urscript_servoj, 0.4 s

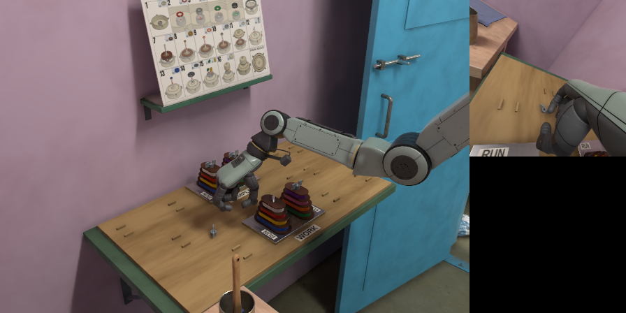R joints -31 31 67 28 -74 -52, 581 420 90, -1 -1 -100, 16 99 -1, 13, tips 23 33 129, 24 77 130, 8 53 89, -14 48 79. Torso joints 778. Base. Camera -330 842 777, 81 -37 -46, -43 -90 -2
servoj([-0.5361, 0.5358, 1.1674, 0.4944, -1.2974, -0.9062])
rq_move(226)
set_thumb([0.023, 0.033, 0.129])
set_index([0.024, 0.077, 0.130])
set_middle([0.008, 0.053, 0.089])
set_ring([-0.014, 0.048, 0.079])
set_torso([0.778])
set_base([0.000, 0.000, 0.0000])

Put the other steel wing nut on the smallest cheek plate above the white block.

servoj([-0.6164, 0.5929, 0.9341, 0.4014, -1.0022, -0.7128])
set_thumb([0.023, 0.033, 0.128])
set_index([0.024, 0.080, 0.130])
set_middle([0.007, 0.053, 0.090])
set_ring([-0.013, 0.049, 0.080])
set_base([0.000, 0.000, -0.0001])
